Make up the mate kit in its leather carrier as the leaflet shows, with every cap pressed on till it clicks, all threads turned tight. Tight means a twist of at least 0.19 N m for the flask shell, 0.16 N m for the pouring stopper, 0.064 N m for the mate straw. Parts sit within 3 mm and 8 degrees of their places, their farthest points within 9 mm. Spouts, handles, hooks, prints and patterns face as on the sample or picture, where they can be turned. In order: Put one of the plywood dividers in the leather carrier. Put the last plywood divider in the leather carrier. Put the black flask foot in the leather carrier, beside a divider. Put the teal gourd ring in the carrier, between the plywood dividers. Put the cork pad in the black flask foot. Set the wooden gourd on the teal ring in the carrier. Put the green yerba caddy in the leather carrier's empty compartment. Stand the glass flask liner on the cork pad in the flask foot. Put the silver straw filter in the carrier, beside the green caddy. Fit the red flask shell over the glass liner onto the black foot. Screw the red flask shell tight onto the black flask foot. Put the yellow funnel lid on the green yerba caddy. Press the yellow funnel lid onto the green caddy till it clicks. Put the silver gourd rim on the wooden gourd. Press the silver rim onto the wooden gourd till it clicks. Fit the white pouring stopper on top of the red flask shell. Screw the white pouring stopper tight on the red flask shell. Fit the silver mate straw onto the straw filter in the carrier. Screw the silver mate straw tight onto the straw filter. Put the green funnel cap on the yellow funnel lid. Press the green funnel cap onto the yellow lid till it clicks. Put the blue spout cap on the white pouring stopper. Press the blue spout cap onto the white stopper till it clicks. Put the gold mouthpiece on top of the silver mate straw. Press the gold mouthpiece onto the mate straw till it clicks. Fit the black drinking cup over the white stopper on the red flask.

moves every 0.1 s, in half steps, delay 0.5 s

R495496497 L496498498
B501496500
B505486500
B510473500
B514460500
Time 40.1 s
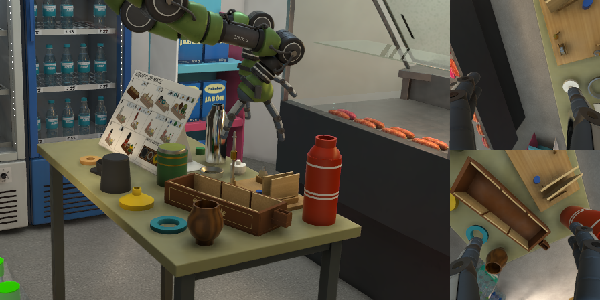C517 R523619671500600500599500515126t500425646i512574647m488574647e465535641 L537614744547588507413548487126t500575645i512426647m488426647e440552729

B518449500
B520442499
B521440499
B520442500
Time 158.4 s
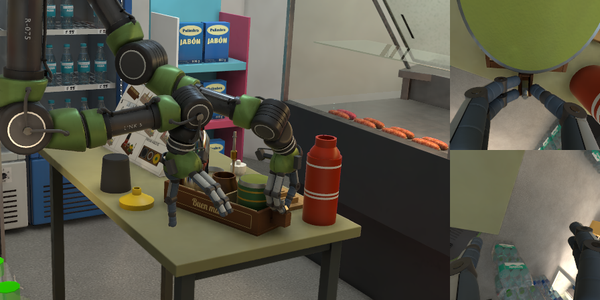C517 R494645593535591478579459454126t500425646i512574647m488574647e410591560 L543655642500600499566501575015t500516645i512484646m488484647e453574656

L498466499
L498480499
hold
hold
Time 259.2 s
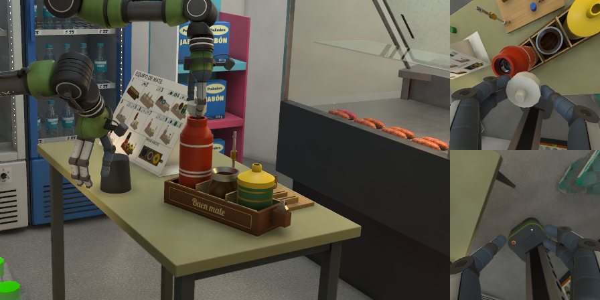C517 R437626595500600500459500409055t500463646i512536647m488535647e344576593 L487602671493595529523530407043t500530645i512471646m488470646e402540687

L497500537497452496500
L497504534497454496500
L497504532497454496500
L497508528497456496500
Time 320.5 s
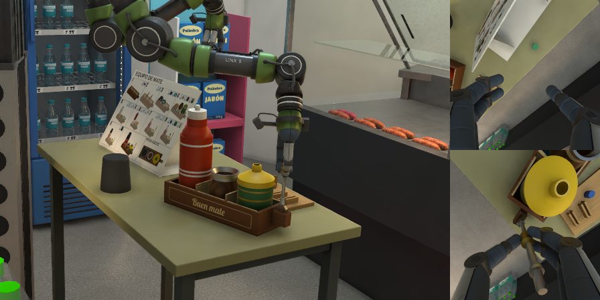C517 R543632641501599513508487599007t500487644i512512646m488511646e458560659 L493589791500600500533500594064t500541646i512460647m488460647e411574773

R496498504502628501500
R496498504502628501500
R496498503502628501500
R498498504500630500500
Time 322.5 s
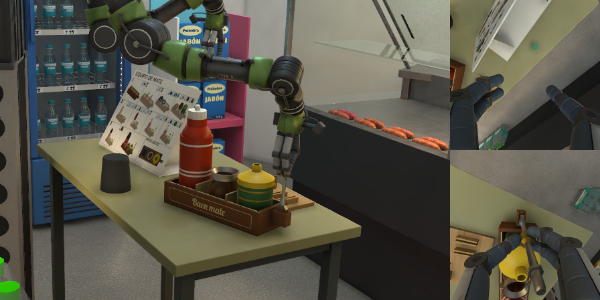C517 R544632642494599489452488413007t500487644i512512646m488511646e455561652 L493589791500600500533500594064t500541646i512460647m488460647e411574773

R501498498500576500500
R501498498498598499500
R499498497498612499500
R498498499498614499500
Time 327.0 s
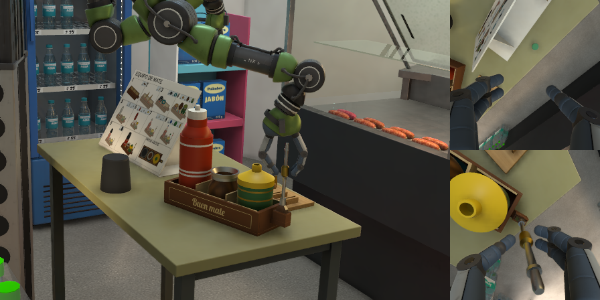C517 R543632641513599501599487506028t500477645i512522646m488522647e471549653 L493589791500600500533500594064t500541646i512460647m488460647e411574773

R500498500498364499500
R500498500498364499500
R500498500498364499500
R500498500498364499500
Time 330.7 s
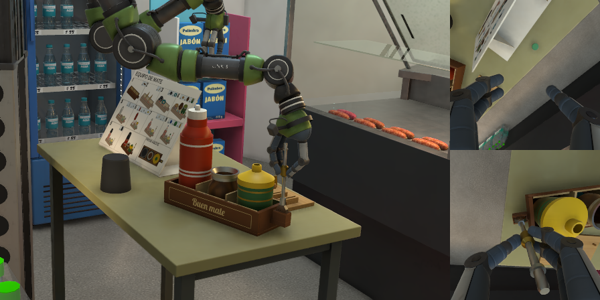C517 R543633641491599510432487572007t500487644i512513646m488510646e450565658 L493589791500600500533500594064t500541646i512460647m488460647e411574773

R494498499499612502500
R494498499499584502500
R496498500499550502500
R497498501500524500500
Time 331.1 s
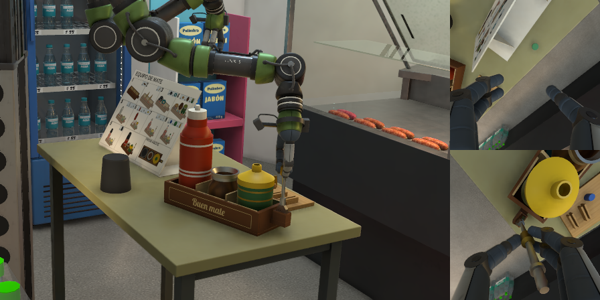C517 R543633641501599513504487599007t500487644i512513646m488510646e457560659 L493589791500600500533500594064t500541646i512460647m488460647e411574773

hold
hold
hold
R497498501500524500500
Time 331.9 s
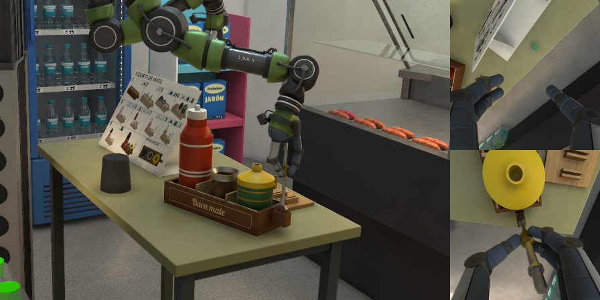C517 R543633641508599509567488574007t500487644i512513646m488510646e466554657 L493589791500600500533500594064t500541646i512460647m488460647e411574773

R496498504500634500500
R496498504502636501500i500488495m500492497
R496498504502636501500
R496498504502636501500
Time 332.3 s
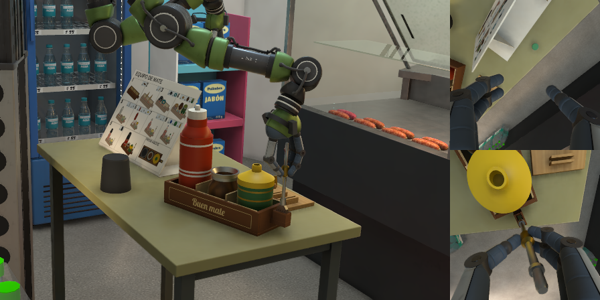C517 R543633641511599506587487548007t500487644i512513646m488510646e468552656 L493589791500600500533500594064t500541646i512460647m488460647e411574773

R498498504502632501500
R498498504502612501500
R498498504502586501500
R496496503500550500500
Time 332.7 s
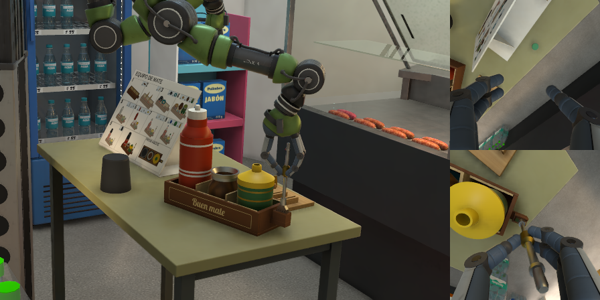C517 R543633642512599497595487473007t500487644i512513646m488510646e471548653 L493589791500600500533500594064t500541646i512460647m488460647e411574773

R496496503500524500500
hold
hold
R497498501
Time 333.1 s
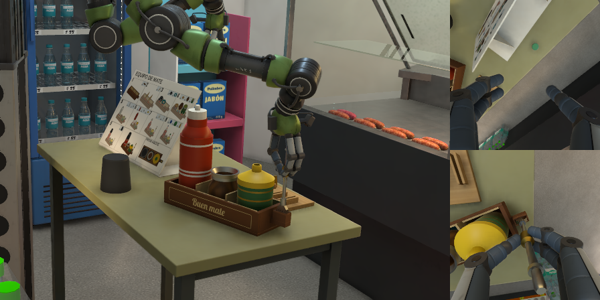C517 R543633642506599490553488416007t500487644i512512646m488510646e467552650 L493589791500600500533500594064t500541646i512460647m488460647e411574773

hold
hold
R499498502500524500500
R499498502500552500500
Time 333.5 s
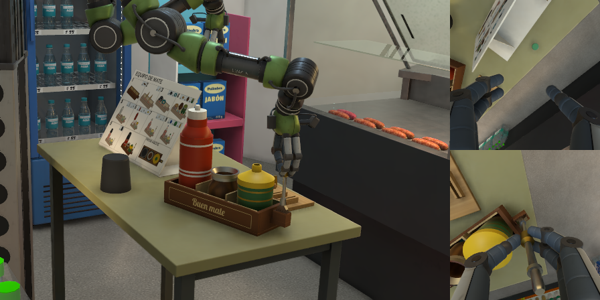C517 R543633642504599489539488409007t500487644i512512646m488510646e465554650 L493589791500600500533500594064t500541646i512460647m488460647e411574773

R502498501500588500500
R500498500500612500500
R502498501500628500500i500491496m500489496
R500498500501634498500i500494498m500487495
R500498500501636498500
R500498500499636497500i500499499m500483493
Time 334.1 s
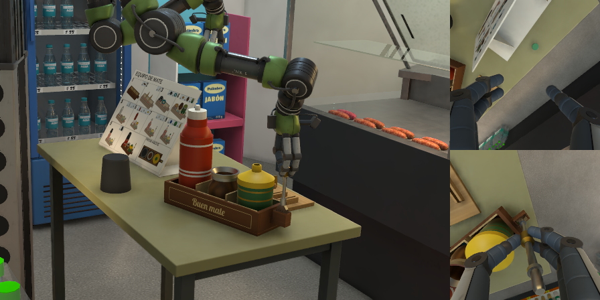C517 R543633642503599488529488405007t500487644i512512646m488511646e464555650 L493589791500600500533500594064t500541646i512460647m488460647e411574773

R500498500498636499500
R501498498499630497500t500509497i500503502
R501498498501610498500t500510496m500480492
R500498500501584498500t500511495i500502501m500480491
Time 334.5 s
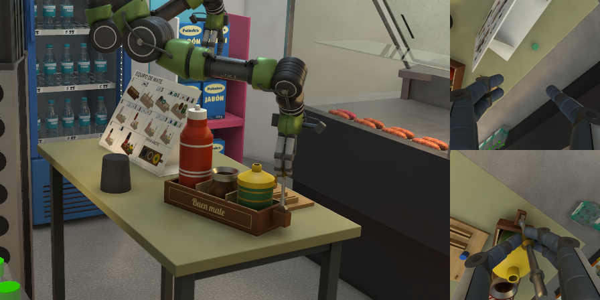C517 R543633642494599489461487409006t500488644i512506644m488514647e456560651 L493589791500600500533500594064t500541646i512460647m488460647e411574773

R500498500501550498500m500479491
hold
R499498502498508499500
hold
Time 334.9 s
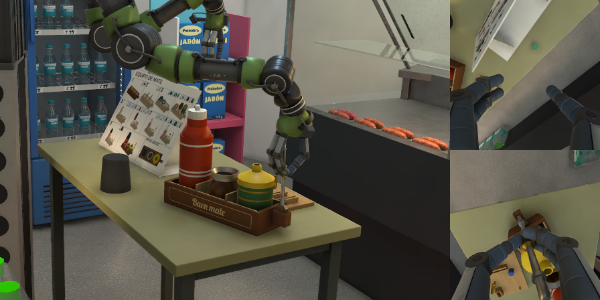C517 R544633642488599495408487464004t500488644i512505643m488516648e450565654 L493589791500600500533500594064t500541646i512460647m488460647e411574773

hold
hold
R496498498
R497498496i500503502m500478490
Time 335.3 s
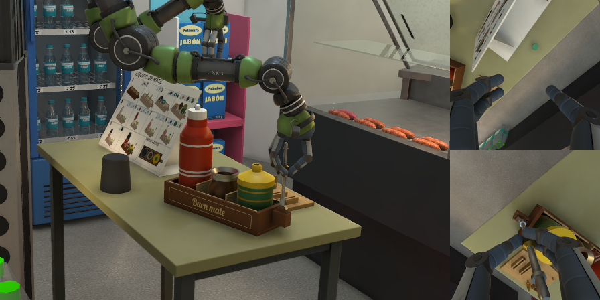C517 R544633642488599501401488500004t500489643i512504643m488516648e448566656 L493589791500600500533500594064t500541646i512460647m488460647e411574773

R498500495
R498500495
hold
hold
hold
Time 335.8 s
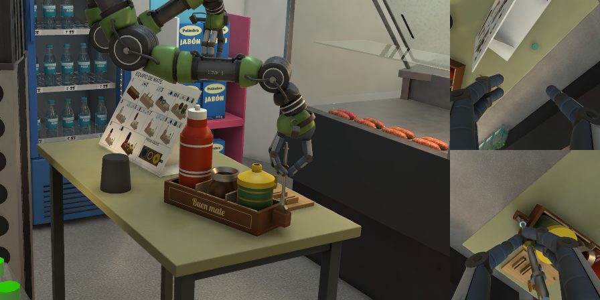C517 R544633642488599500401488501004t500489643i512505643m488516648e448565656 L493589791500600500533500594064t500541646i512460647m488460647e411574773

Rt500508497i500501500m500483493
Rt500503499i500499500m500494498
Rt500499500i500501500m500501500
Rt500498500i500502500m500502500
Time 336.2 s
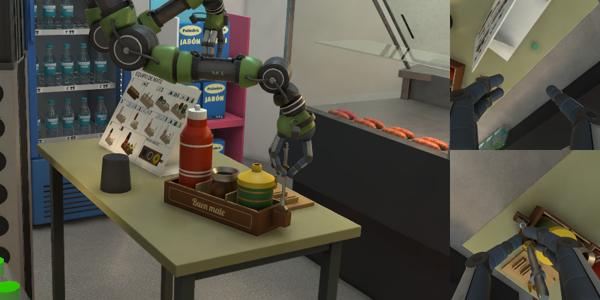C517 R544633641488599500401488501005t500489643i512506645m488516648e448565656 L493589791500600500533500594064t500541646i512460647m488460647e411574773

Rt500497500i500504500m500503500
Rt500496500i500505500m500503499
Rt500489501i500514501m500507499
Rt500491501m500506499
Ri500510501m500503499
Rt500497501i500505501
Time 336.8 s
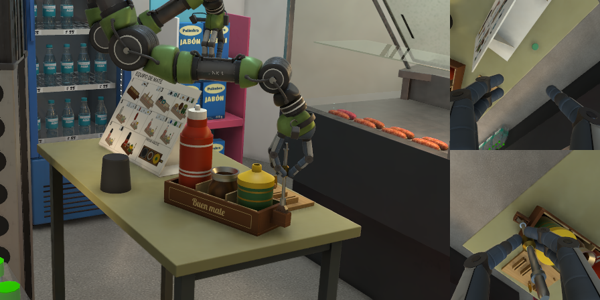C517 R544633641488599500401488501009t500487644i512508645m488518648e448565656 L493589791500600500533500594064t500541646i512460647m488460647e411574773

R498494499
R498478499504500497500
R498458499505500494500
R497438501510500489500
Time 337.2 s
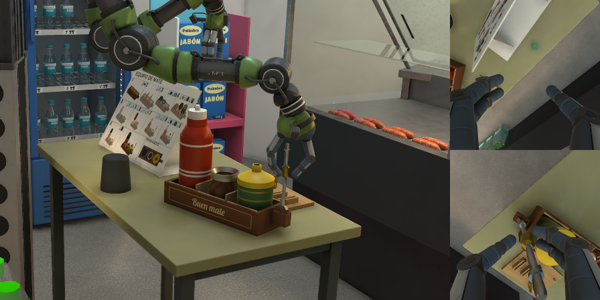C517 R544633641488599500401488502028t500477645i512520646m488524647e448565656 L493589791500600500533500594064t500541646i512460647m488460647e411574773

R496426500511500487500i500501500
R496418498512500486500
R496420498512500486500
R496432500510500489500
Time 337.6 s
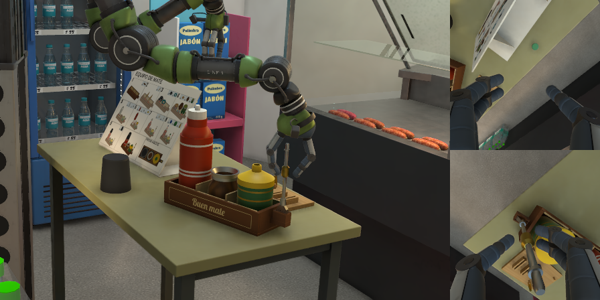C517 R544631641489599501401489501031t500475645i512523646m488524646e448566656 L493589791500600500533500594064t500541646i512460647m488460647e411574773

R497446501507500490500
R497468501
R497484501
hold
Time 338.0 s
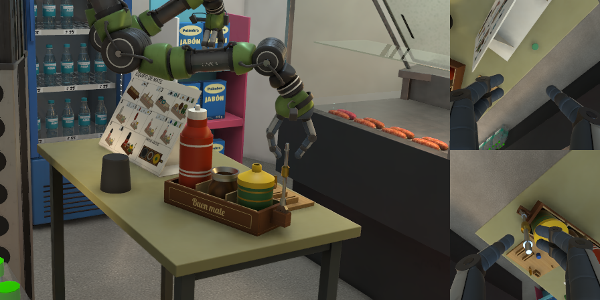C517 R544619640496600507400496501031t500475645i512524646m488524646e444567655 L493589791500600500533500594064t500541646i512460647m488460647e411574773

hold
hold
L497496501500494500500t500495500i500505500m500505500
L496496503500486500500
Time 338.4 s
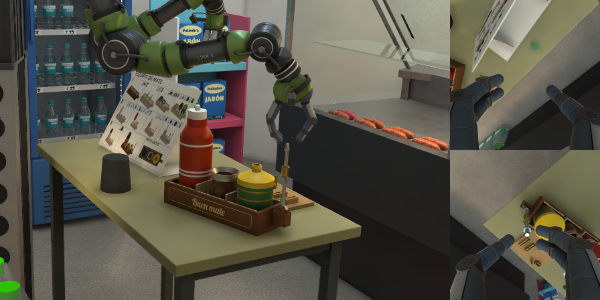C517 R544611641502599511400502501031t500475645i512524646m488524646e442568654 L493589791500600500533500594064t500541646i512460647m488460647e411574773

L495508506500476500500t500495500i500505500m500505500
L494526513500466500500t500495500i500505500m500505500
L494550517500460500500t500497499i500503499m500503499
L494568522500456500500t500487497i500510498m500510498
L493582523498456499500t500496499i500503499m500503499
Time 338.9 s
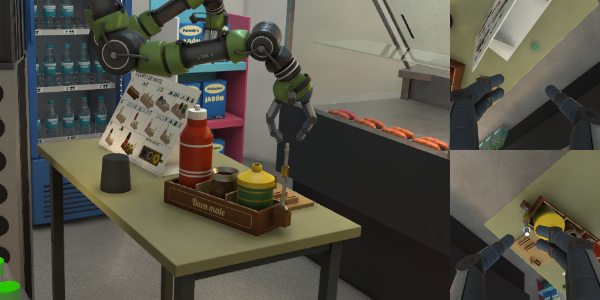C517 R544611641502599511400501501032t500475645i512524646m488524646e442568654 L493589791500600500531500595059t500539646i512462647m488462647e411574773

L494590526498454499500t500488498i500509499m500509499
L494592526498454499500t500505501i500497501m500497501
L495594524498454499500
L495592524498456499500
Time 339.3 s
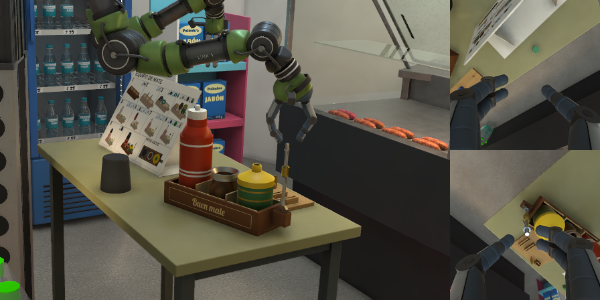C517 R544611641502599511400501501032t500475645i512524646m488524646e442568654 L492594793500600500512500599048t500533645i512468646m488468646e412573773

L495590524498456499500t500503501
L493588523498454499500
L493584523498454499500
L492580521498454499500
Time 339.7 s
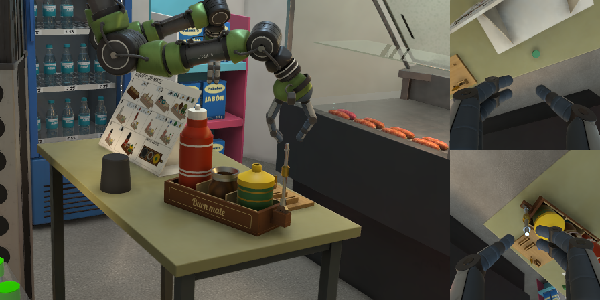C517 R544611641502599511400501501032t500475645i512524646m488524646e442568654 L492609797500600499485501599038t500527644i512472646m488472646e410574774

L493576519501454498500
L489574517500454500500
L488568514500456500500
L487564513498456499500
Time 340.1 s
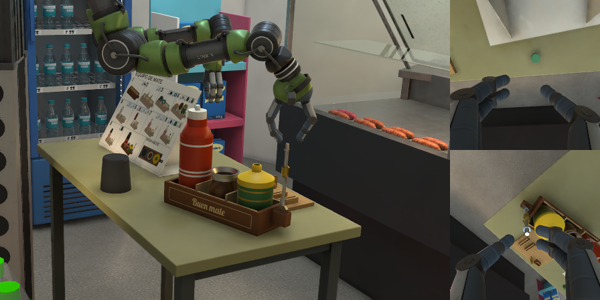C517 R544611641502599511400501501032t500475645i512524646m488524646e442568654 L491625801501600498459502591046t500532646i512469646m488469646e412573775

L486560511500454500500
L485554508500454500500
L486550506500454500500
L483546503500456500500
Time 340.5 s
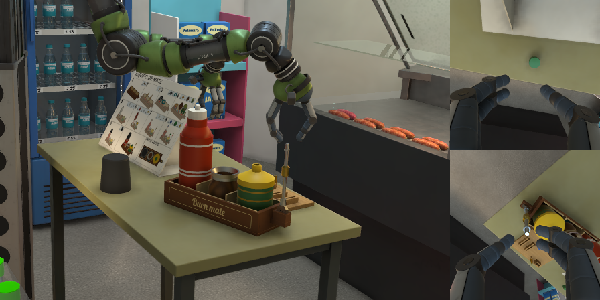C517 R544611641502599511400501501032t500475645i512524646m488524646e442568654 L490638804502600498436503577046t500532646i512469646m488469646e415572777

L483542503500456500500
L482540500501454503500
L480538499501456503500
L484532497501460503500
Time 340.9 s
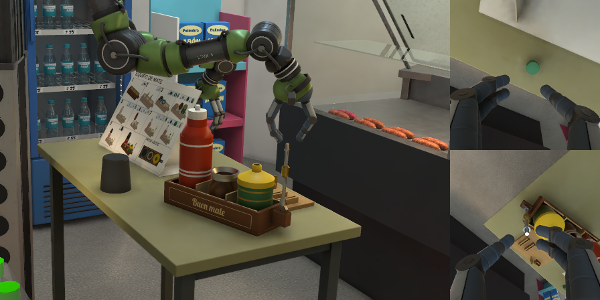C517 R544611641502599511400501501032t500475645i512524646m488524646e442568654 L488649806502600498418503557046t500532646i512469646m488469646e419571779

L487528498501466503500
L492520498501474503500
L494514499499482502500
L496508498500490500500
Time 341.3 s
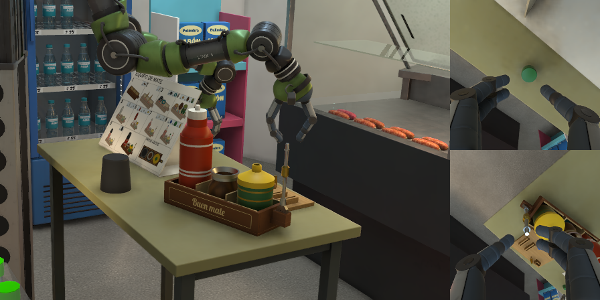C517 R544611641502599511400501501032t500475645i512524646m488524646e442568654 L486657806502600499406502533046t500532646i512469646m488469646e422570781

hold
L497500501500498500500
hold
hold
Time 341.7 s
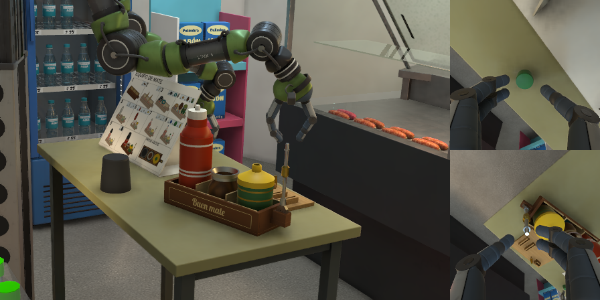C517 R544611641502599511400501501032t500475645i512524646m488524646e442568654 L484661806500600500401500514046t500532646i512469646m488469646e425568782

hold
hold
hold
L500500500
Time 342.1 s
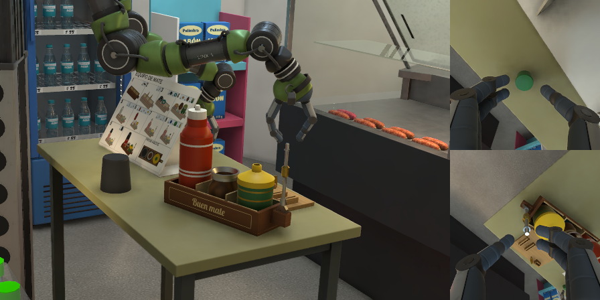C517 R544611641502599511400501501032t500475645i512524646m488524646e442568654 L484662806500600500401500511046t500532646i512469646m488469646e426568783

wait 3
L497512501
L496528500
L496536500
L497534501
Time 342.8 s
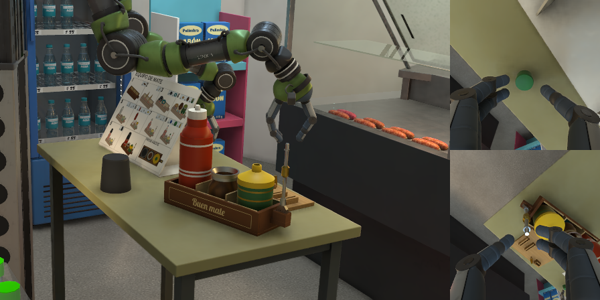C517 R544611641502599511400501501032t500475645i512524646m488524646e442568654 L484662806500600500401500511046t500532646i512469646m488469646e427568783

L497522501
hold
hold
hold
